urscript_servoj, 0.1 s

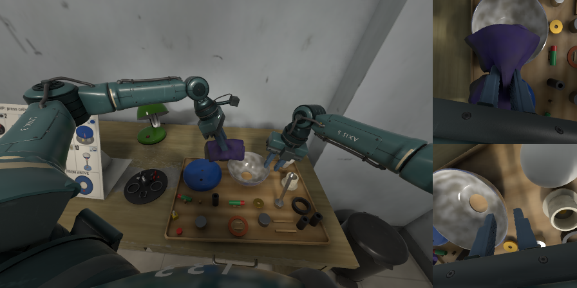R joints 86 3 -96 57 -79 74 -144, 538 55 84, -6 24 -97, 26 -93 -25, 25. L joints 90 58 -92 99 104 -67 -36, 495 215 145, 11 -40 -91, -96 -27 0, 15. Torso joints 322. Base. Head 28 40. Camera 105 40 509, 68 36 -64, 47 -88 0
servoj([1.5027, 0.0525, -1.6731, 0.9965, -1.3726, 1.2848, -2.5091]) # right
rq_move(196) # right
servoj([1.5697, 1.0089, -1.6095, 1.7233, 1.8192, -1.1757, -0.6352]) # left
rq_move(220) # left
set_torso([0.322])
set_base([0.000, 0.000, 0.0000])
set_head([0.4895, 0.6991])

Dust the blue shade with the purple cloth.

servoj([1.4753, 0.0371, -1.6836, 0.9741, -1.3860, 1.2627, -2.5187]) # right
servoj([1.5693, 1.0082, -1.6088, 1.7222, 1.8209, -1.1772, -0.6442]) # left
rq_move(234) # left
set_base([0.000, 0.000, 0.0001])
